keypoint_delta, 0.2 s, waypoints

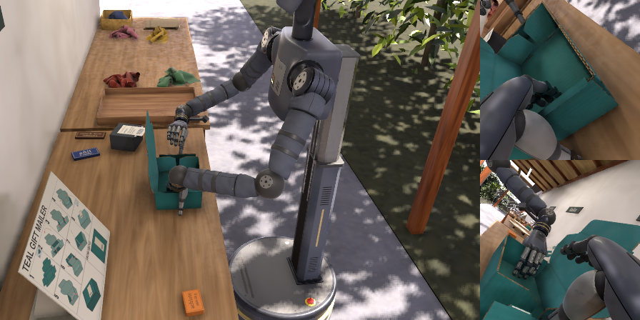R -198 951 1596, -5 67 -74, 2 -74 -67, 96, tips 15 -11 123, 21 106 124, 4 106 125, -13 107 122, -28 103 103. L -172 1046 1352, -7 100 1, 14 2 -99, 89, tips 15 6 125, 21 -98 126, 4 -99 125, -12 -99 121, -28 -98 106. Base. Camera 1062, 3 53 85, 100 -5 0

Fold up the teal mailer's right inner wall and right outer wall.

R497502500501499499501499499t500504501i500499500m500500500r500500500l500501499 L500516505504493482502506491t500500499i499497499m500503501r500500500l500499500 B500500500
